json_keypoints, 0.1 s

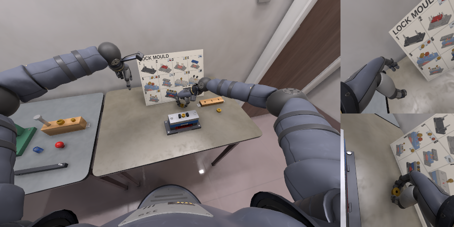R 641 -122 15, 0 0 -100, 57 82 0, 19, tips 16 29 124, 23 62 125, 6 63 125, -10 40 64, -21 39 57. L 661 179 193, 0 0 -100, -99 -17 -1, 67, tips 15 -6 124, 24 -88 125, 7 -88 125, -10 -40 66, -22 -39 60. Camera 127 -6 563, 63 -5 -77, -7 -100 0
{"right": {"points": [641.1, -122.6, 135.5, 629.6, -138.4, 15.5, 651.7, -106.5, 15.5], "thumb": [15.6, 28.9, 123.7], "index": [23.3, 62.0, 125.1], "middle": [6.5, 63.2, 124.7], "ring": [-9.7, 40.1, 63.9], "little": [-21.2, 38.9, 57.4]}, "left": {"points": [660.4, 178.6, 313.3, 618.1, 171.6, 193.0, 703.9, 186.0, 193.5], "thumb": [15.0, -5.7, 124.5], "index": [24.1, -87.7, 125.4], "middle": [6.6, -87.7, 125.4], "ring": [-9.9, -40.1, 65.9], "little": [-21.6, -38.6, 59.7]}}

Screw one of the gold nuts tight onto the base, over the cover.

{"right": {"points": [641.5, -122.6, 142.3, 634.0, -132.2, 22.3, 647.6, -112.7, 22.3], "thumb": [17.6, 54.9, 113.7], "index": [21.3, 48.0, 120.1], "middle": [5.5, 49.2, 118.7], "ring": [-9.7, 40.0, 60.9], "little": [-20.2, 39.9, 54.5]}, "left": {"points": [660.1, 178.8, 313.4, 617.9, 171.7, 193.2, 703.6, 186.1, 193.7], "thumb": [15.0, -5.9, 124.5], "index": [24.1, -87.5, 125.5], "middle": [6.6, -87.5, 125.4], "ring": [-9.9, -40.1, 65.8], "little": [-21.3, -38.6, 59.7]}}
